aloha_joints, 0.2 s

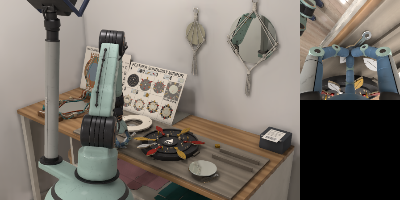R joints -37 34 120 -28 18 49, 325 255 18, 8 -1 -100, 97 25 7, 7, tips 0 -11 133, 10 6 133, -10 6 132. Torso joints 259. Base. Camera -857 -932 950, 71 59 -38, 64 -77 -2
[-0.649, 0.590, 2.095, -0.491, 0.317, 0.859, 0.05, 0.000, -0.011, 0.133, 0.010, 0.006, 0.133, -0.010, 0.006, 0.132, 0.259, 0.000, 0.000, 0.000]

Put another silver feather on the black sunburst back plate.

[-0.629, 0.582, 2.120, -0.531, 0.298, 0.848, 0.06, 0.000, -0.013, 0.135, 0.010, 0.006, 0.133, -0.010, 0.006, 0.132, 0.259, 0.000, 0.000, 0.000]
